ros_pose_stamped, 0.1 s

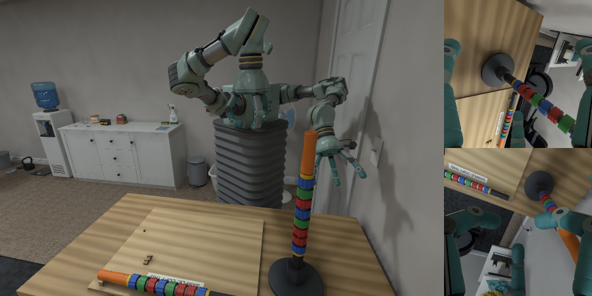R 440 -468 506, 3 -1 -100, 88 48 2, 46, tips 0 -31 133, 26 15 133, -27 16 133. L 583 -202 296, 52 -36 -78, 84 2 55, 142, tips 0 82 147, 71 -41 147, -71 -41 147. Base. Camera 841 -910 671, -72 60 -35, 65 76 -4
right_pose: {position: {x: 0.4403, y: -0.4683, z: 0.5064}, orientation: {x: 0.509, y: 0.861, z: 0.003, w: 0.014}}
right_gripper: {position: 0.0458}
right_thumb: {thumb_x: 0.0000, thumb_y: -0.0311, thumb_z: 0.1327}
right_index: {index_x: 0.0265, index_y: 0.0153, index_z: 0.1325}
right_middle: {middle_x: -0.0267, middle_y: 0.0156, middle_z: 0.1328}
left_pose: {position: {x: 0.5827, y: -0.2019, z: 0.2960}, orientation: {x: 0.697, y: 0.634, z: 0.073, w: 0.327}}
left_gripper: {position: 0.1421}
left_thumb: {thumb_x: 0.0000, thumb_y: 0.0820, thumb_z: 0.1466}
left_index: {index_x: 0.0711, index_y: -0.0410, index_z: 0.1465}
left_middle: {middle_x: -0.0710, middle_y: -0.0411, middle_z: 0.1466}
base: {forward: 0.0000, left: 0.0000, turn_left: 0.000}

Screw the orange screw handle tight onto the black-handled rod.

right_pose: {position: {x: 0.4088, y: -0.4813, z: 0.4983}, orientation: {x: 0.452, y: 0.892, z: -0.001, w: 0.002}}
right_thumb: {thumb_x: 0.0000, thumb_y: -0.0316, thumb_z: 0.1328}
right_index: {index_x: 0.0264, index_y: 0.0151, index_z: 0.1326}
right_middle: {middle_x: -0.0263, middle_y: 0.0162, middle_z: 0.1327}
left_pose: {position: {x: 0.5827, y: -0.2018, z: 0.2960}, orientation: {x: 0.697, y: 0.634, z: 0.073, w: 0.327}}
left_middle: {middle_x: -0.0711, middle_y: -0.0411, middle_z: 0.1465}
base: {forward: 0.0000, left: -0.0001, turn_left: 0.000}
